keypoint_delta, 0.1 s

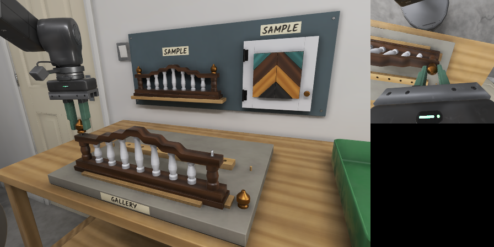R -289 167 574, 0 100 1, -98 0 19, 26. Camera 327, -1 30 96, 100 5 0

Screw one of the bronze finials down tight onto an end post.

R500503500475501504526501494
